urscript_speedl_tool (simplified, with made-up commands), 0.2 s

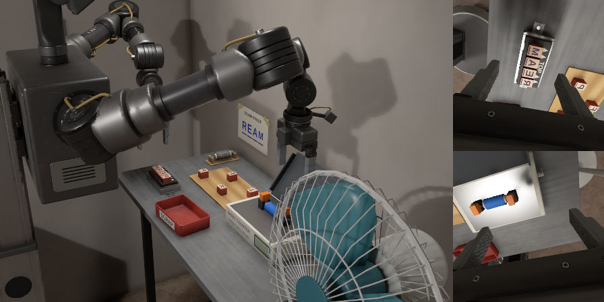R 171 572 1183, 0 100 0, 44 0 -90, 110. L -240 673 1587, 0 100 0, 88 0 48, 80. Camera 816, 0 40 91, 100 0 0

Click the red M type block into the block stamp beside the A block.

halt
